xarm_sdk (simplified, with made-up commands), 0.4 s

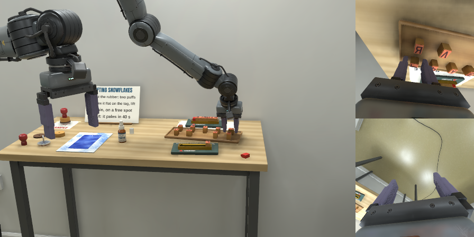R 459 -66 267, 1 1 -100, 16 -99 -1, 94. L 173 675 34, -22 29 -93, -80 -61 0, 36. Base. Camera 1224 -326 507, -78 55 -28, 58 81 -3
right.set_servo_cartesian([459.4, -66.4, 267.0, -179.5, -0.5, 9.0])
right.set_gripper_position(850)
left.set_servo_cartesian([173.5, 675.0, 34.2, -180.0, 21.4, -52.7])
left.set_gripper_position(325)
base.move(0.0, 0.0, 0.0)

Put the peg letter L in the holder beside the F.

left.set_servo_cartesian([173.4, 674.9, 34.5, -180.0, 21.4, -52.7])
left.set_gripper_position(0)
base.move(-0.2, 0.2, 0.0)
